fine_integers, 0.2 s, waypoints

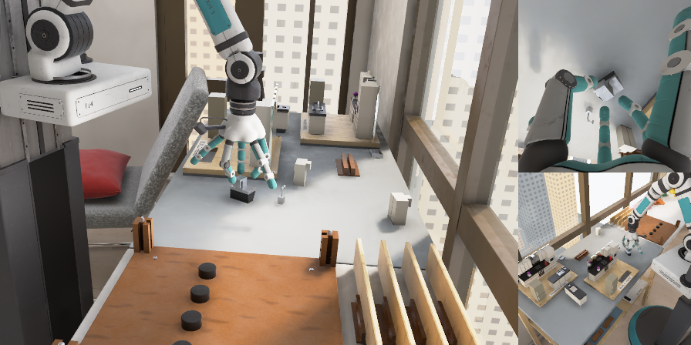R 487 75 58, -1 0 -100, 23 97 0, 48, tips 0 -32 146, 113 -36 129, 19 26 147, -19 26 146, -113 -36 129. Base. Camera 927 -974 518, -33 87 -37, 93 36 4
48749,7496,5780,-3700,-31145,-18,4770,0,-3152,14636,11308,-3649,12884,1912,2587,14686,-1884,2569,14641,-11285,-3630,12899,0,0,0

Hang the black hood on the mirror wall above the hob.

48809,7540,4371,-3716,-31163,-27,3948,0,-2795,14585,11303,-3638,12893,1664,2289,14686,-1685,2319,14641,-11296,-3624,12890,26,-5,1
